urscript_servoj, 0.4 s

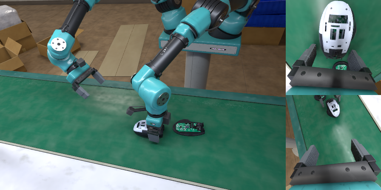R joints 13 54 59 28 69 72, 750 -330 139, 10 71 -70, 99 -14 1, 94. L joints -20 80 47 -21 62 -58, 797 -38 26, 0 0 -100, -100 0 0, 90. Camera 1246 134 648, -67 -32 -67, -35 93 -10
servoj([0.2343, 0.9473, 1.0372, 0.4889, 1.2003, 1.2629]) # right
rq_move(1) # right
servoj([-0.3541, 1.3964, 0.8141, -0.3713, 1.0883, -1.0162]) # left
rq_move(11) # left

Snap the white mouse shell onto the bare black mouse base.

servoj([-0.3634, 1.2397, 0.9901, -0.3729, 1.0733, -1.0006]) # left
